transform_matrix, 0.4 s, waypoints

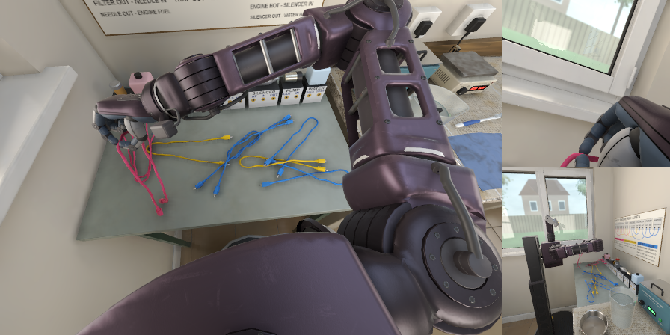R 372 144 251, -12 58 -80, 57 71 43, 0, tips 14 28 91, 16 41 91, 6 38 53, -8 36 46, -18 35 43. Base. Head -19 62. Camera 112 -23 521, 44 -15 -88, -33 -94 0
matrix: -0.816 0.565 -0.123 0.372 0.401 0.706 0.584 0.144 0.417 0.427 -0.802 0.251; gripper: 0.000; thumb: 0.014 0.028 0.091; index: 0.016 0.041 0.091; middle: 0.006 0.038 0.053; ring: -0.008 0.036 0.046; little: -0.018 0.035 0.043
base: 0.000 0.000 0.000
head: -0.339 1.084

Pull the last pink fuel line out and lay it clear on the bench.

matrix: -0.865 0.492 -0.098 0.362 0.380 0.770 0.512 0.104 0.328 0.406 -0.853 0.185; thumb: 0.016 0.040 0.085; index: 0.019 0.030 0.082
head: -0.337 1.083
